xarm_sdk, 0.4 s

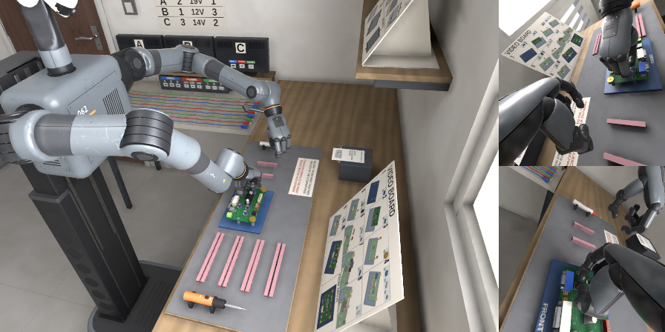R 462 161 848, -5 -3 -100, 38 93 -5, 0, tips 17 33 108, 25 54 110, 6 44 70, -13 41 62. L 537 314 913, 0 -2 -100, -58 81 -1, 17, tips 17 -23 108, 26 -69 109, 6 -44 75, -13 -40 66. Base. Camera 752 -691 1653, -24 75 -61, 96 26 -6
right.set_servo_cartesian([461.7, 160.8, 847.9, -177.2, -1.8, 157.8])
right.set_gripper_position(0)
right.move_thumb(17.0, 33.5, 108.2)
right.move_index(24.6, 54.4, 109.5)
right.move_middle(5.6, 44.1, 69.7)
right.move_ring(-13.3, 41.3, 62.0)
left.set_servo_cartesian([536.9, 313.8, 913.0, -179.3, -0.7, -144.4])
left.set_gripper_position(148)
left.move_thumb(17.2, -23.1, 107.7)
left.move_index(26.0, -69.0, 109.4)
left.move_middle(5.6, -43.8, 74.8)
left.move_ring(-13.1, -40.2, 66.3)
base.move(0.0, 0.0, 0.0)

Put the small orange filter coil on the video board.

right.set_servo_cartesian([461.3, 148.6, 879.7, -177.2, -1.4, 158.2])
right.set_gripper_position(25)
right.move_thumb(17.0, 31.5, 108.1)
right.move_index(24.6, 56.6, 109.8)
right.move_middle(5.6, 44.1, 69.8)
right.move_ring(-13.3, 41.3, 62.1)
left.set_servo_cartesian([526.6, 341.7, 912.6, -174.4, -3.3, -121.4])
left.set_gripper_position(158)
left.move_thumb(17.2, -22.3, 107.7)
left.move_index(25.9, -70.6, 109.4)
left.move_middle(5.6, -43.9, 74.1)
left.move_ring(-13.3, -39.9, 66.2)
